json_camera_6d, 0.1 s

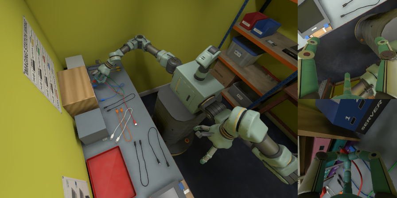R -412 -145 1058, -69 68 27, 55 24 80, 1, tips 0 -5 130, 9 5 133, -8 6 132. L 264 201 605, -9 56 82, -50 -74 45, 142, tips 0 82 147, 71 -41 147, -71 -41 147. Base. Camera 1714, 9 -56 -82
{"right": {"position": [-0.412, -0.145, 1.058], "rotation": [-0.479, -0.699, 0.531, 0.546, 0.236, 0.804], "gripper": 0.001, "thumb": [0.000, -0.005, 0.130], "index": [0.009, 0.005, 0.133], "middle": [-0.008, 0.006, 0.132]}, "left": {"position": [0.264, 0.201, 0.605], "rotation": [-0.863, 0.368, -0.346, -0.498, -0.739, 0.454], "gripper": 0.142, "thumb": [0.000, 0.082, 0.147], "index": [0.071, -0.041, 0.147], "middle": [-0.071, -0.041, 0.147]}, "base": [0.000, 0.000, 0.000]}

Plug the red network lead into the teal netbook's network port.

{"right": {"position": [-0.423, -0.139, 1.052], "rotation": [-0.484, -0.698, 0.528, 0.539, 0.237, 0.808], "gripper": 0.000, "thumb": [0.000, 0.000, 0.127], "index": [-0.004, -0.003, 0.123], "middle": [0.004, -0.002, 0.123]}, "left": {"position": [0.263, 0.202, 0.605], "rotation": [-0.863, 0.369, -0.345, -0.498, -0.739, 0.454], "gripper": 0.142, "thumb": [0.000, 0.082, 0.147], "index": [0.071, -0.041, 0.147], "middle": [-0.071, -0.041, 0.147]}, "base": [0.000, 0.000, 0.000]}
